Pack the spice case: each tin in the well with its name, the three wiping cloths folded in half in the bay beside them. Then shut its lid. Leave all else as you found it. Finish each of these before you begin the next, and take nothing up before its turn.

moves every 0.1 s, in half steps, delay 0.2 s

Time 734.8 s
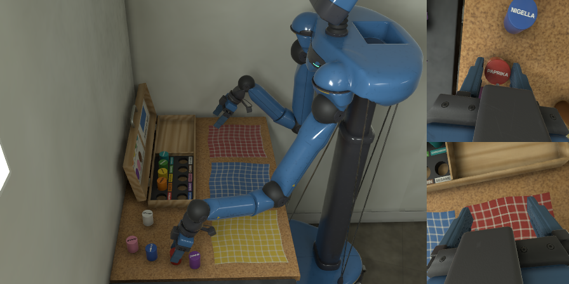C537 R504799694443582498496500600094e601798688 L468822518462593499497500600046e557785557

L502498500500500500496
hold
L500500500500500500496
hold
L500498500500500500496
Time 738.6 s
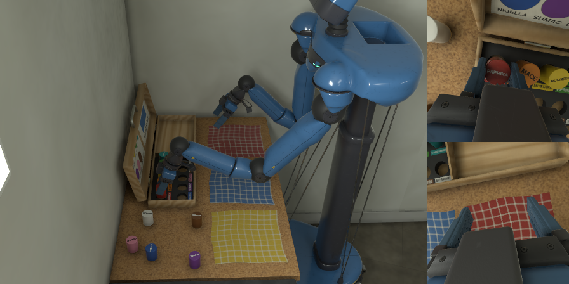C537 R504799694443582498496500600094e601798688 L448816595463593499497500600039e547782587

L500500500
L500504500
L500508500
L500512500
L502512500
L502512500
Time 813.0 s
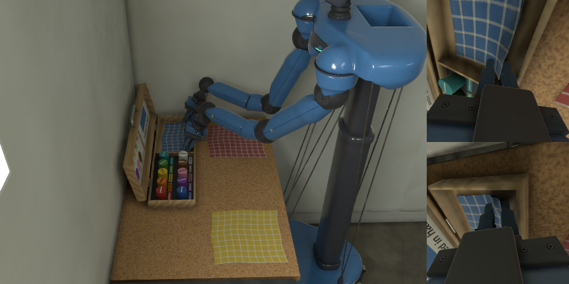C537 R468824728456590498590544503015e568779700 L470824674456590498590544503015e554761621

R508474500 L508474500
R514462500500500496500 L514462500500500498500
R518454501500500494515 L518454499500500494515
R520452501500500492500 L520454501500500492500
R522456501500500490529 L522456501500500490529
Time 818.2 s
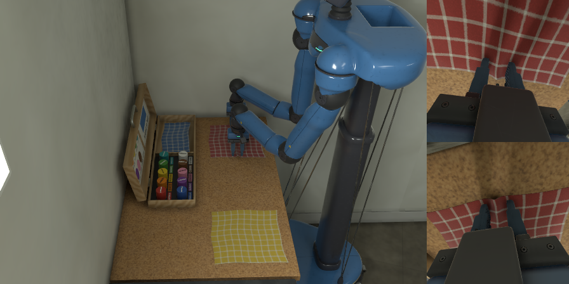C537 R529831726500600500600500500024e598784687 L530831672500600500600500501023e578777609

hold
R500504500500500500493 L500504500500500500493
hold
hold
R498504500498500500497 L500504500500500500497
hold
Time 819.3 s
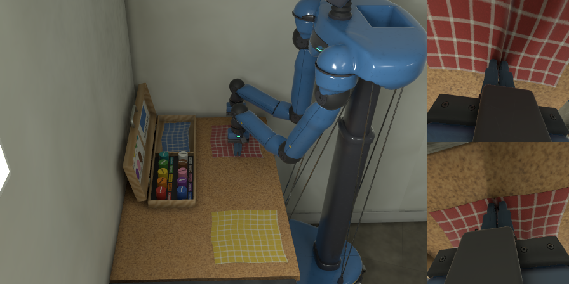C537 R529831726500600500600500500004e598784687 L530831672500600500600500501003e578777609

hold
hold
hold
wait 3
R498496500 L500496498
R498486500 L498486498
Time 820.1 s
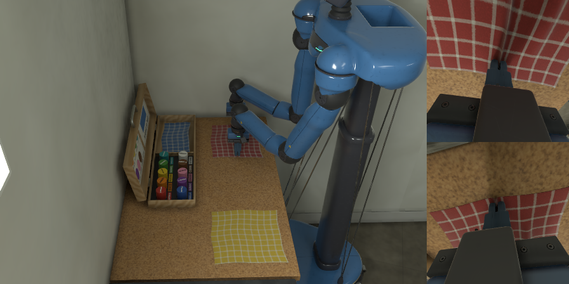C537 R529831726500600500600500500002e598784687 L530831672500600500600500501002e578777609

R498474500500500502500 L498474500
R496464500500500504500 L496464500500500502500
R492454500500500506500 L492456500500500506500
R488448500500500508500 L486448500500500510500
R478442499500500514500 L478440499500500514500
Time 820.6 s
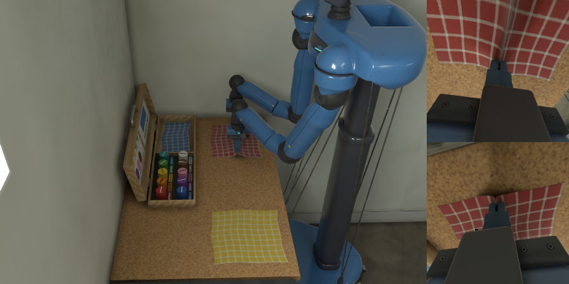C537 R528821726497600500600503500002e597784688 L528822672497600500600503501002e577777609

R468436499499500520500 L468436499499500520500
R460434501499500524500 L460434501499500524500
R454434501499500528500 L454434501499500528500
R448440500499500528500 L450440500499500528500
R442444502501500528500 L446444500499500528500
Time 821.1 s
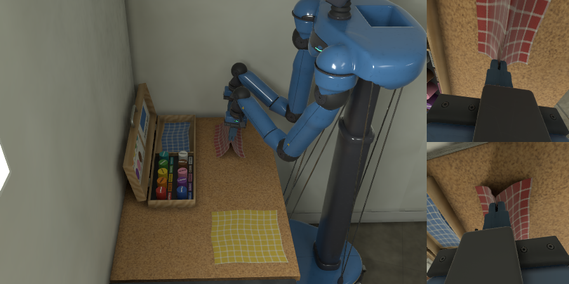C537 R517804726476597500597524500002e593784690 L518804672476597500597524501002e576775611

R438448502501498526500 L438448502499500526500
R434450502499498524500 L434450502499500524500
R430456502499498522500 L432456502499500522500
R428464502499500522500 L430464502499498522500
R426478502499500520500 L428476502499498520500
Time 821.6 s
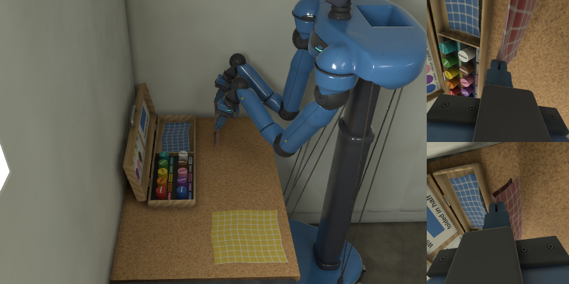C537 R499790727454589499589546501002e585783694 L500790672455589499589545501002e572773615

R426488504499498518500 L428488504499498518500
R424494506499498518500 L428496504501498518500
R424498506501498518500 L428500504501498518500
R424500504501498516500 L426500504499498516500
R424502504500498514500 L426500504500500514500
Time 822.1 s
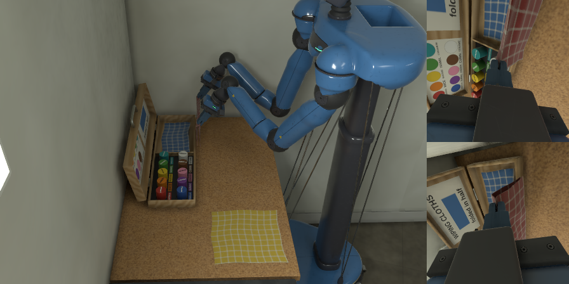C537 R478788728441581498580559503002e576781698 L480788673441580498580560503002e566769618

R424502502500500512500 L426502502500500512500
R424504500500500510500 L426504498500500510500
R426506498500500510500 L428508498502500508500
R430508498500500508500 L430510498502500508500
R438510498502500506500 L436510496500500506500
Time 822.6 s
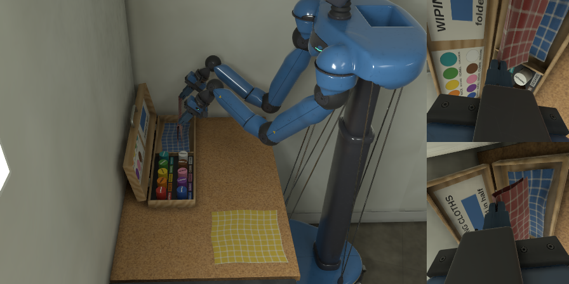C537 R459789728434575497575566502002e565778701 L461789673434575497575566503002e556762621

R444512498502500504500 L444510498500500504500
R454510499500500504500 L454510499500500504500
R464508499 L464510499
R474506499 L474508499
R482504499 L482504497
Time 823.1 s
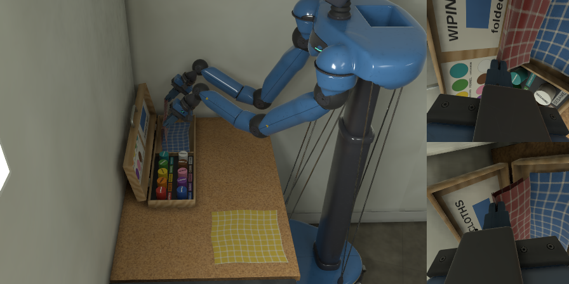C537 R443792727431572497572569502002e556774703 L445792673431572497572569502002e548755623

R492502500 L492502498
L498500500
R500498500
hold
hold
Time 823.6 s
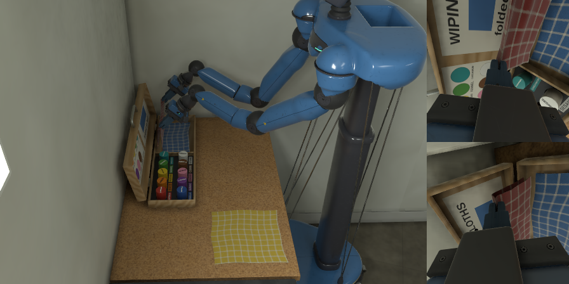C537 R441792727431572497572569503002e554773703 L443792673431572497572569502002e546753624

hold
hold
R502498500500500502500
hold
R500500500
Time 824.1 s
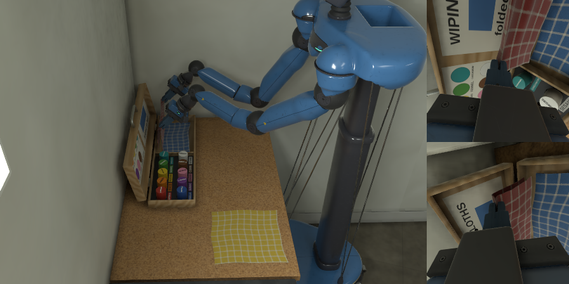C537 R441792727431572497572569503002e554773703 L443792673431572497572569502002e546753624

R500500500
hold
hold
hold
hold
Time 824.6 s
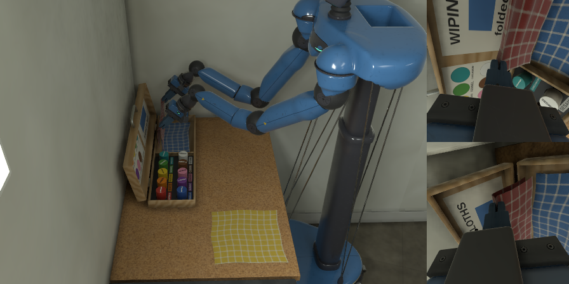C537 R441792727431572497572570502002e555773703 L443792673431572497572569502002e546753624

hold
hold
hold
R498504500 L496504500
R494510500 L494508500
R494516500 L496516500
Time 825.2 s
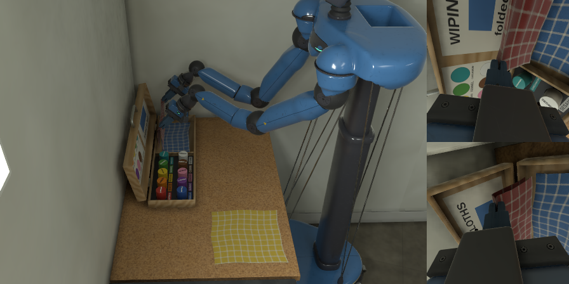C537 R441793727431572497572569502002e554773703 L443793673431572497572569502002e546753624

R498524500500500498500 L498524498
R506528500500500496500 L506530498500500498500
R514530500502500494500 L514530500500500494500
R524528501502500494500 L524528501500500492500
R532524501500500492500 L532524501500500492500
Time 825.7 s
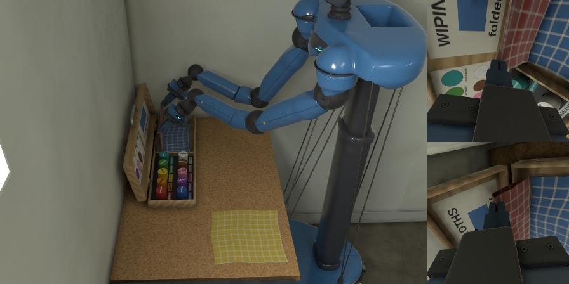C537 R442800727433574497574567503002e555773703 L444800673433574497574568502002e546753624

R534524501500502492500 L534524501500500492500
R532524501500502492500 L532524501500500492500
R532524501500500490500 L530524501500500490500
R530524501500498490500 L530526499500500490500
R530526501500500490500 L530526501500500490500
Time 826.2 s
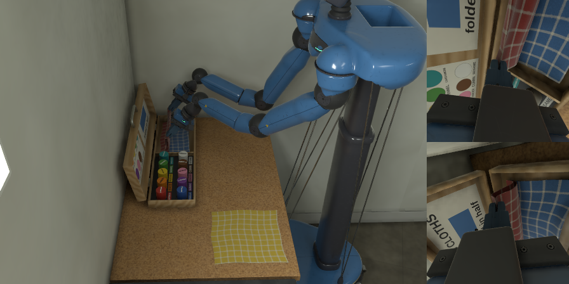C537 R451807727440580498580561503002e560776701 L453807673440580498580560503002e549756623

R530526501500500490500 L530526501500500490500
R530526501500500490500 L530524501500500490500
R530526501500500490500 L530526501500500490500
R530526501500500490500 L530528501500500490500
R530526501500500490500 L530528501500500490500
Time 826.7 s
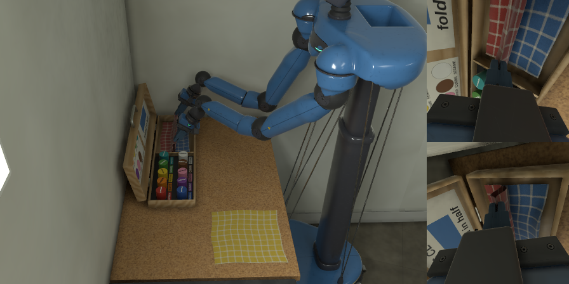C537 R460815728447585498585553503002e564777701 L461815673447585498585553503002e552759622

R528526501500500490500 L530526499500500490500
R528526501500500490500 L528526499500500492500
R526524501500500492500 L526524501500500492500
R522520501500500494500 L522520501500500492500
R516514501500500496500 L516514501
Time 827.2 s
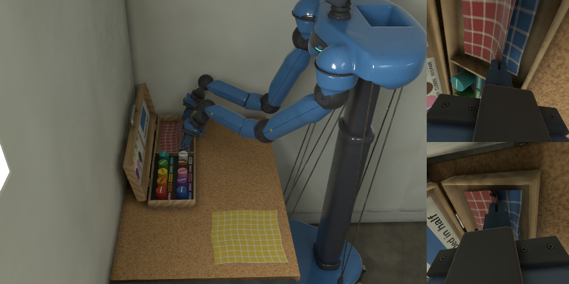C537 R466821728454589498589546503002e567779700 L468821674454589498589546503002e554761621

R512510500500500496500 L510510500500500496500
L506504500
hold
hold
hold
R496500500500500500513 L496498500500500500513
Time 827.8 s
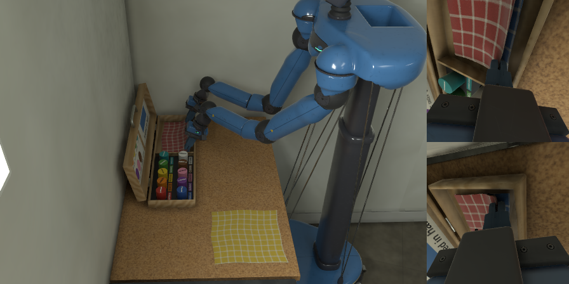C537 R469824728456590498590544503002e568779699 L471824674457590498590543503002e555762621

R494498500 L492498500
R496498498
hold
hold
R500496500 L502496498
R504486500 L504486500
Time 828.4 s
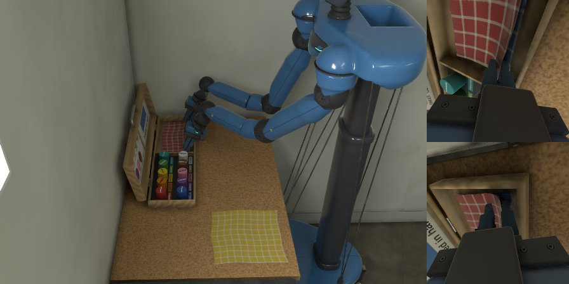C537 R468824728456590498590544503015e568779700 L470824674457590498590543503015e554761621

R508474500 L508474500
R512464500500500498500 L514464500500500498500
R518456501500500494515 L518458501500500494515
R520454501500500492500 L520454501500500492500
R520456501500500490529 L522456501500500490529
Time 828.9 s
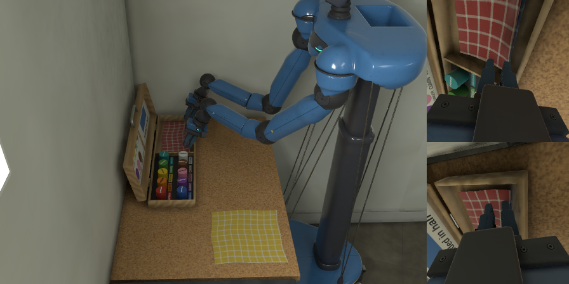C537 R470817728457590498590543503015e568779700 L472817674458591498590542503015e556763620

R520464501500500488500 L520464501500500490500
R516472501500500490500 L516472501500500490500
R508484500500500494500 L508484500
hold
hold
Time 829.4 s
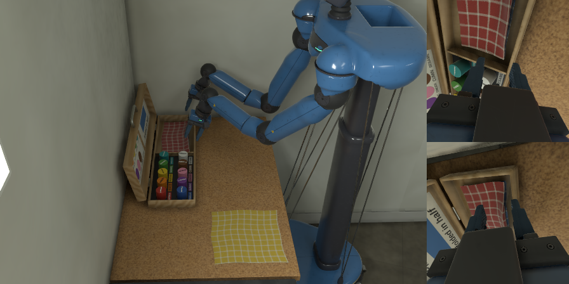C537 R475807728465594499594535503044e566778701 L477807674465594499594535503044e556762621

hold
hold
B500500505
B500500518
B500500535
B500500549
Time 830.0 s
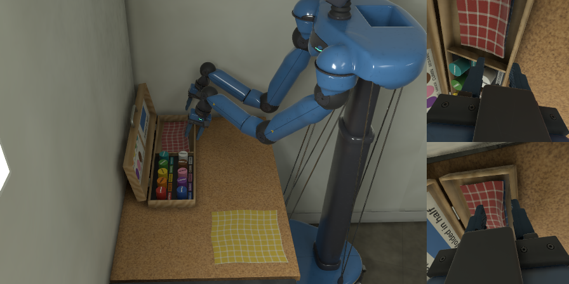C537 R474807726466594498594534505044e564778699 L477807672466594498594534504044e556762619

B500500558
B500500559
B500500554
B500500542
B500500526
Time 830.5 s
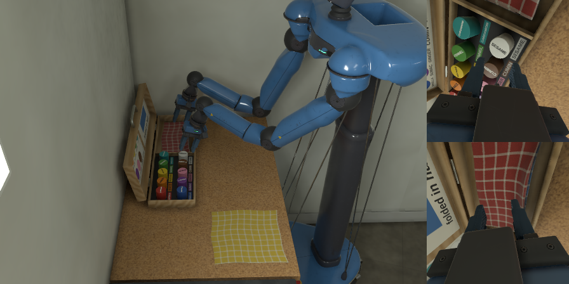C537 R459807696467594492591534523044e552778687 L472807643467594492591534523044e561762607

hold
hold
R501500503
hold
hold
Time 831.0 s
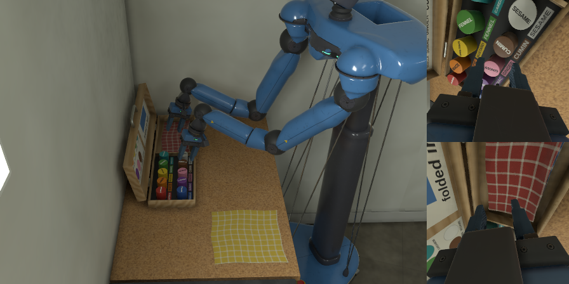C537 R455807686468594489589534529044e550778684 L472807634467594490589534529044e562762604

R509498492 L507498492
R517498485 L516498484
R526498477501502498500 L522498476501502498500
R533498469501504498500 L529498467501504498500
R541498458501504498500 L537498457501504498500
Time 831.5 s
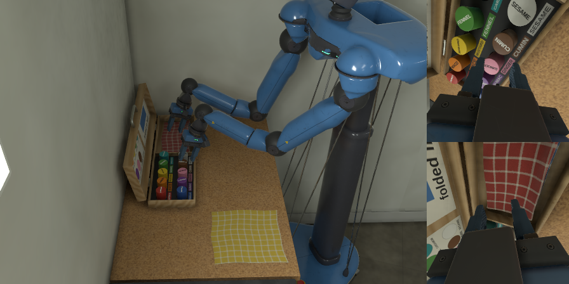C537 R458807684468594490590534529044e552779683 L474807632467594490590534528044e565765602

R549498451501504498500 L542498446501504498500
R556496442501504496500 L547498439501504496500
R561498433501504496500 L551498432501504496500
R562500430501506496500 L552500428501504496500
R562500430499506496500 L553500426499504496500
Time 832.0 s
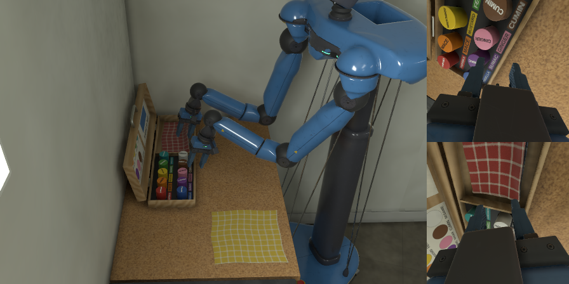C537 R471806671470595492591531525044e564782679 L485807618469595492591532525044e576774593

R559498426499504496500 L549500423499506496500
R557500426501504496500 L548502423499506496500
R556502423502506494500 L544502422500504494500
R552502422500506494500 L540502420502504494500
R548502421499506496500 L539502418501506496500
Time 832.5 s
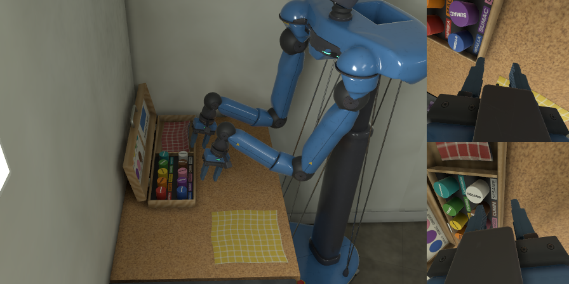C537 R488807650473596495594528521044e573783677 L499807597472596494594528520044e589780583

R545504418499506496500 L535504415499506496500
R544506413499504496500 L534506412499506496500
R542506413499504496500 L532508412499506496500
R542508413500506494500 L532508412500506494500
R542508413500506494500 L530510413500506494500
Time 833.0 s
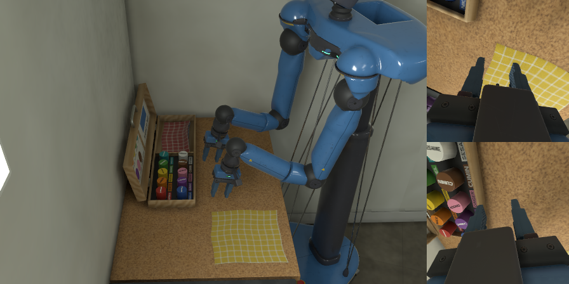C537 R501808627476597497596524516044e572783673 L509808574476597497596524515044e598782577

R542510415500506494500 L530510413500504494500
R542512415498506493500 L534512414500504494500
R543512417498504493500 L537514417500506494500
R546514420501504492500 L538514420499506491500
R549516423501506490500 L539516424499504491500
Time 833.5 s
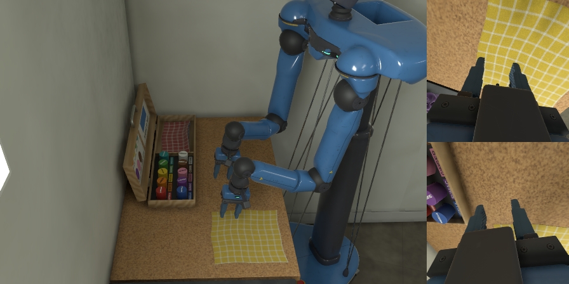C537 R514811601482598499598518510044e569781663 L519811547482598499598518510044e600782573

R550518430499506489500 L541518429499504489500
R548522440498504487500 L543522438500504487500
R546524447498502487500 L540524448500504487500
R539524458500502487500 L534524458500502487500
R534522467500502487500 L529522467500502487500
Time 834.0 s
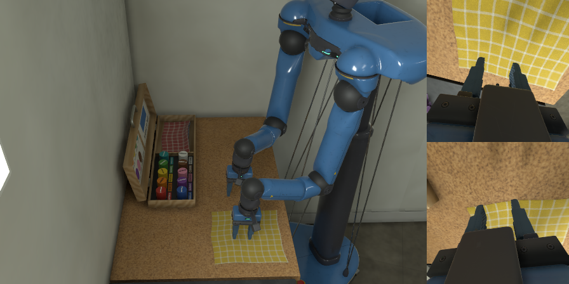C537 R526816584491600500599509505044e567778652 L530816530491600500599509506044e600782569

R525516474499502491500 L522516476499502491500
R517512485500502494500 L516510484498500493500
R509506492 L509506492
hold
hold
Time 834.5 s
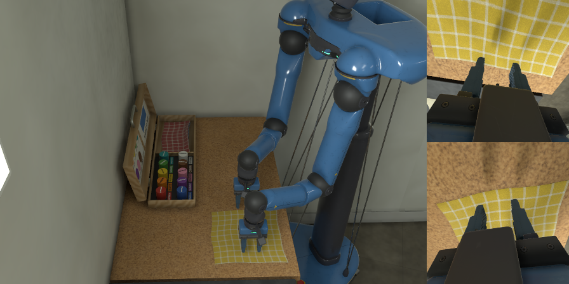C537 R534821577500600501600500503044e566776648 L536821523500600500600500504044e599782567

hold
hold
hold
R499500502
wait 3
R500504500 L500506500500502500500
R501512498 L499512497
R503522499 L495520496500502500500
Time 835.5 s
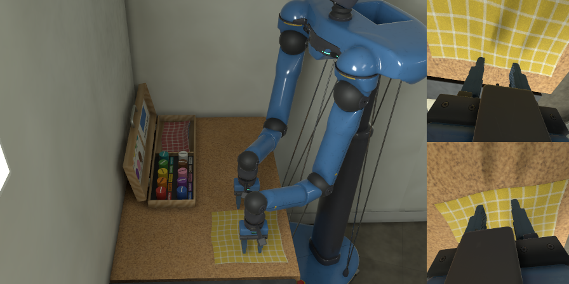C537 R534822577500600500600500503044e566776648 L536822523500600500600500504044e600782568

R503526499498502499500 L495528496
R501530498 L496530499500502500500
R500528500 L498530499
R500522500 L500522500
R500516500 L502514501
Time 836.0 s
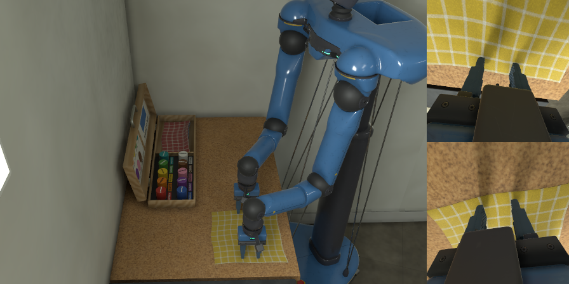C537 R534829577500600500600500503044e567777649 L535829522500600500600500502044e600782568

L500508500
R502504501
hold
R502504501500500500492 L500504500500500500492
hold
hold
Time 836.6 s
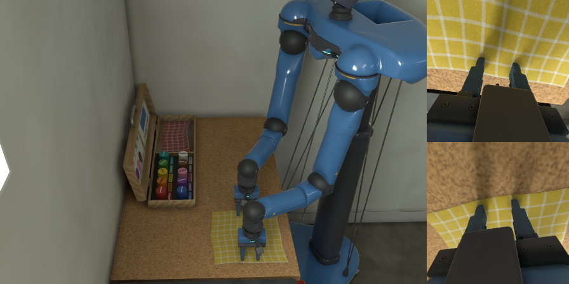C537 R534831576500600499600500503044e567777649 L535831522500600499600500502044e600782568

hold
hold
hold
R500504500502500501493 L500504500502500501493
hold
